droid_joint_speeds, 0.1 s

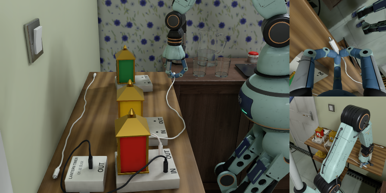R joints 17 22 126 5 26 -138, 355 -118 37, 0 0 -100, -45 90 0, 2, tips 0 -11 132, 12 6 133, -3 0 133. Torso joints 287. Base. Camera 519 1136 493, -3 -92 -40, -100 3 1

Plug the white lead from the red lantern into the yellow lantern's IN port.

[-0.44, -0.43, 0.42, -0.16, -0.03, 1.47, 1.00, 0.000, 0.000, 0.000, 0.000, 0.000, 0.000, 0.000, 0.000, 0.000, 0.000, 0.000, 0.000, 0.00]
